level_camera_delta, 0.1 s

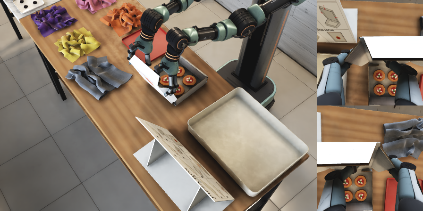R -125 1144 1006, -31 93 -20, -68 -7 73, 46, tips 0 -30 145, 12 31 147, -12 36 147. L -12 1144 877, -25 93 -27, -62 6 78, 57, tips 0 37 146, 12 -36 148, -12 -40 148. Base. Camera 2133, -2 82 56, 100 3 0

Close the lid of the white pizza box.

R511500491498507499498t500500501i500498499m500496498 L491499512501494501443t500464488i500528492m500531492 B500500500
